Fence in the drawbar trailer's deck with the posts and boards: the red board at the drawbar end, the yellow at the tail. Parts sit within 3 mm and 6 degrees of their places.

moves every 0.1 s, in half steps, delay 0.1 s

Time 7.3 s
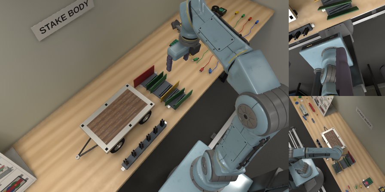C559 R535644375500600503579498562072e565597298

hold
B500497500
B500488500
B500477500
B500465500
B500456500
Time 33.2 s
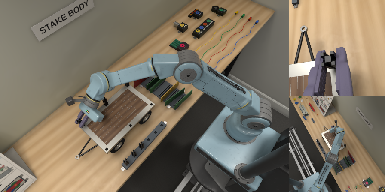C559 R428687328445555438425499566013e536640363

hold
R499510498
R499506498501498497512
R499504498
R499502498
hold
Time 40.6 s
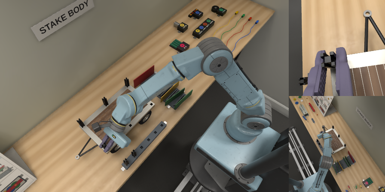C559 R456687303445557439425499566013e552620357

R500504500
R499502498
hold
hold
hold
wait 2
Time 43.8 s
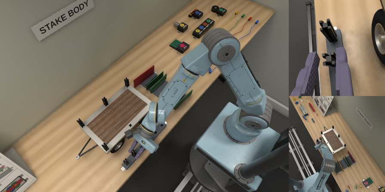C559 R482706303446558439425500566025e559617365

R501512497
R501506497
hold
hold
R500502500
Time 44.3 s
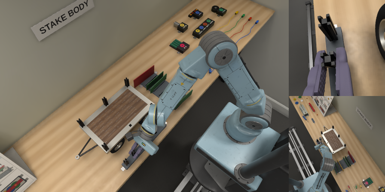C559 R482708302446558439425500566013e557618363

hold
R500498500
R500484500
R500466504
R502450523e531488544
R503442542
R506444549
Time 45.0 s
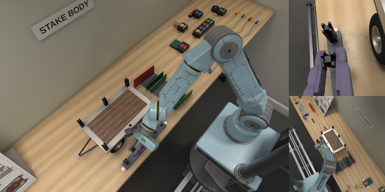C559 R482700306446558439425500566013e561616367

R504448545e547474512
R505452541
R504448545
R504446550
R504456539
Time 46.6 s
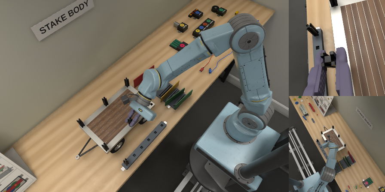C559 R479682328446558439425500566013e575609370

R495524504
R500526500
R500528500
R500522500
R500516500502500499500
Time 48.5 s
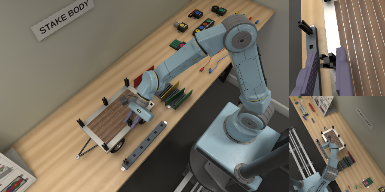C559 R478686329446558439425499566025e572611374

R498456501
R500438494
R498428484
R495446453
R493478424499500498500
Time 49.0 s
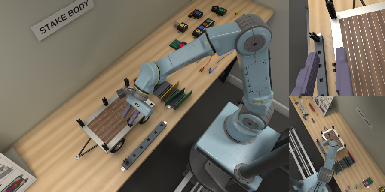C559 R478672327446558439425499566025e578607366

R491512409
R493540413
R493570430e450528508
R495584448502500499500e440538529
R498588460e435548544
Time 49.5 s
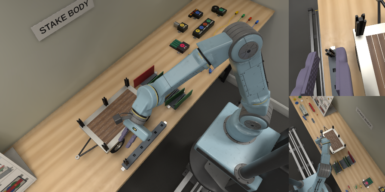C559 R475680305446558439425500566025e571609361

R499582464
R498562473
R500540483
R501518491
hold
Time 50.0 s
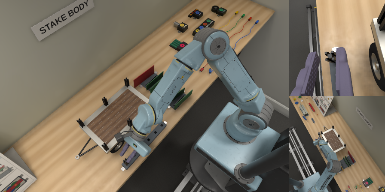C559 R475697298446559439425500566025e555624375

hold
hold
hold
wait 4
R499516492
R499532485
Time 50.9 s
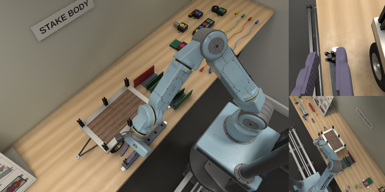C559 R475697298446559439425500566025e554625376

R497544486
R501540487
R500532489
R498522494500500500474
R499512496
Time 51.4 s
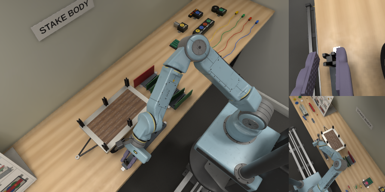C559 R475706294446559440425500566025e544641386

R501506497
R502502499
hold
hold
hold
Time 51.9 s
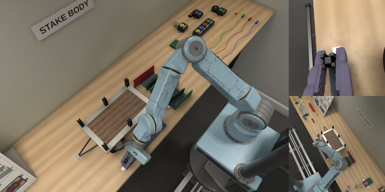C559 R474708294446559440425500566013e542643387

hold
R503484501
R505468509e526460490
R521460533
R537464563
R547464579
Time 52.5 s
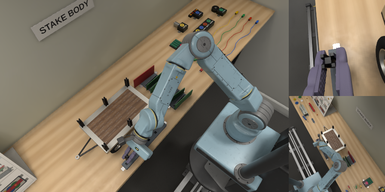C559 R477702299446559440425500566013e548637386

R547466580
R547466580
R547466580
R547466580
R549464584e591448485
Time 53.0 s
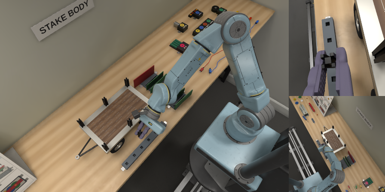C559 R490692321446559440425500566013e572618388

R548464582497500499500e585460487
R549466584e581464482
R546468577500500500500e571470478
R541470568e561476479
R531478554
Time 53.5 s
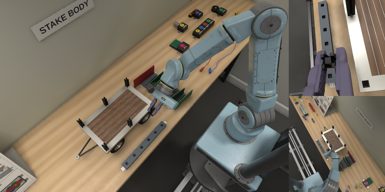C559 R503683342446559439425500566013e595606383

R520486535
R509492518
hold
hold
hold
R485506512
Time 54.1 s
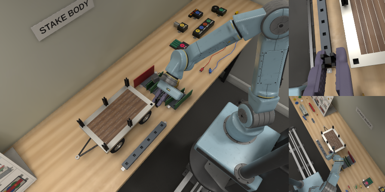C559 R507680349446559439425500566013e602604380

R470512522
R467516525501500502500
R477516517
R488520509
R497526503
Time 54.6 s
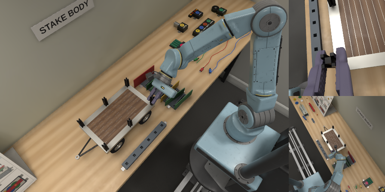C559 R501683353446558439425499566013e596608387

R502528499
R500540500
R499536498
hold
R500518496503500497500
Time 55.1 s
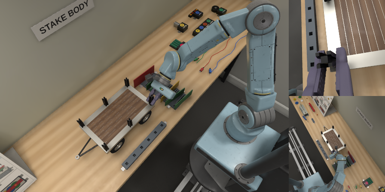C559 R501687354445557439425499566014e594610391

hold
hold
R501508497
R501498497
R499486498
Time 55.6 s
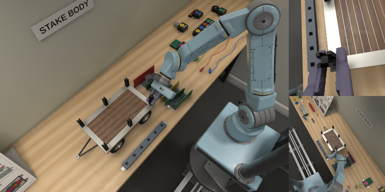C559 R501687354445558439425499567013e594610390

R499474498
R500474500
R501478497
R511492489
R523504481e515494494
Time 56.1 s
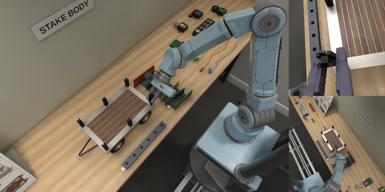C559 R501682353446559440425500566013e596607385

R528508477e516496496
R524508478499500498500
R514506486499500498500
hold
R500500500
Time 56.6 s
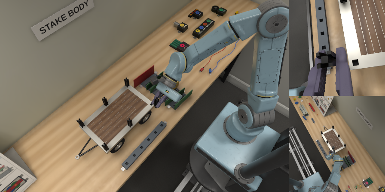C559 R506683348446559440425500567013e600605383

hold
R498500501
R489504511501500497500
R480508520503500497500
R475512524503500497500
R479514523503500497500
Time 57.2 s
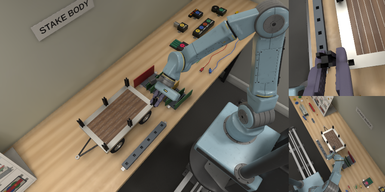C559 R504684350447560440425501567013e598606384

R486516514
R495518504501500497500
R498520501
R500522500
hold
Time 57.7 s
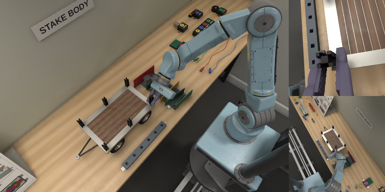C559 R501687354448562441425501566013e593608387

hold
hold
R500512500
R500506500
R498504501
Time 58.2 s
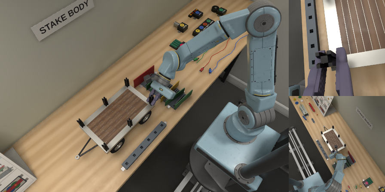C559 R501687354448562441425502566013e593609387

hold
R499504498
R501504497
R503504497
R504504500
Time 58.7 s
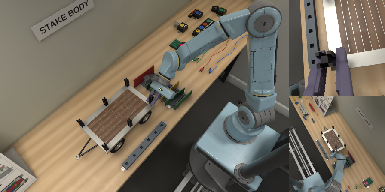C559 R501687354448562441425501567013e593608387

R501504502
R499504503
R498506501
R499508498
R499514498
R499520498
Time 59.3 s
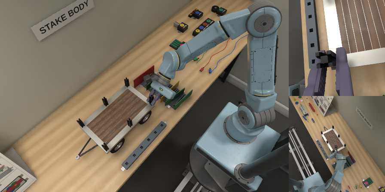C559 R501688354449562441425502566013e593608387

hold
hold
hold
R499512498
R499504498
R497504499
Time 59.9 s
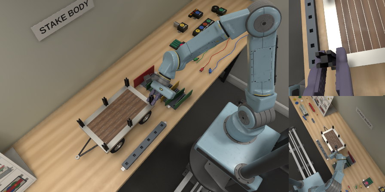C559 R501688354449562441425502567013e593609387

R496502501
R496502500
R497500497
R496500495
R497500493
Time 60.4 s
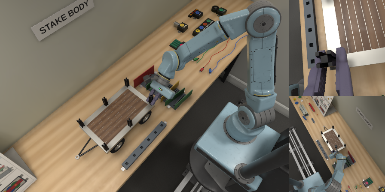C559 R501688354449563441425502566013e593608386

R501502491
R503502490
R503502492
R504502494
R505502496
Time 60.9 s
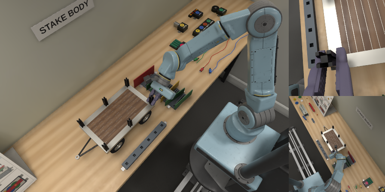C559 R501688354448563442426501567013e594608386

R506502498
R504502500
R503502503
R501502502
R498502501
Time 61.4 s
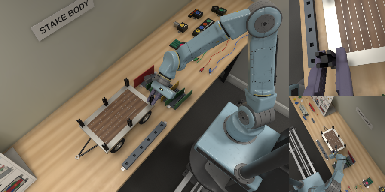C559 R501688354449562441425501567013e594608387

R496502501
R496500500
R497502499
R500504496
R500510496
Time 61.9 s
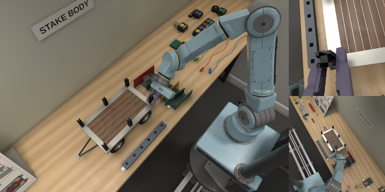C559 R501688354449563441425502566013e593608387

R500514496e496510519
hold
R500508496
hold
hold
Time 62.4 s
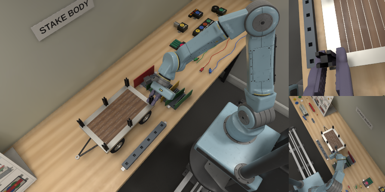C559 R501689354448563441425501567013e593609389

R500516496
R500524496
R500520496
hold
hold
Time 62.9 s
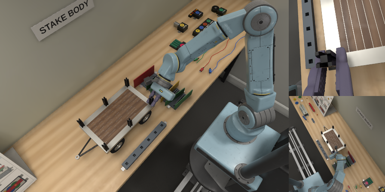C559 R501691354448562441425501567013e592610390

R501510497
R500506500499498498512
R500504500
R499498498
hold
hold
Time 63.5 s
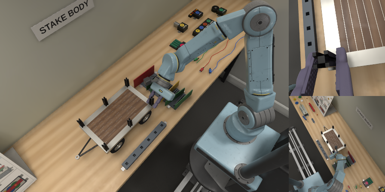C559 R501691354449562441425501566025e592610390

hold
R499490503
R496478506
R496466506
R497456503
R500440500502502499500
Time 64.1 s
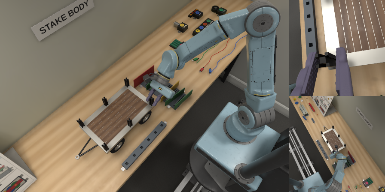C559 R500687355449562441425502566025e593608387

R507436502504504499500
R534456511505506496500
R564484523507506495500
R586506530507506495500
R595520530507506495486
